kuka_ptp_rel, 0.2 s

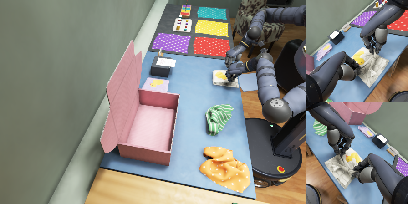R joints 57 51 -76 131 42 -64 58, 420 -84 862, -8 15 -99, 89 45 0, 0, tips 15 43 124, 22 54 127, 4 52 126, -12 47 122, -28 49 110. L joints 65 37 -87 130 34 -75 79, 414 16 863, -5 -17 -98, -94 33 0, 0, tips 14 -45 123, 21 -55 127, 3 -55 125, -13 -48 122, -28 -49 109. Torso joints 653. Base. Camera 654 964 1588, 17 -66 -73, -97 -24 -1

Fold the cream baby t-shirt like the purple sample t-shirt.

R: PTP_REL {A1 -2.71, A2 0.35, A3 -1.20, A4 0.26, A5 -3.78, A6 1.30, A7 0.90}
R: GRIP(0.2)
L: PTP_REL {A1 -2.72, A2 -0.04, A3 -1.44, A4 0.08, A5 -3.87, A6 0.46, A7 0.87}
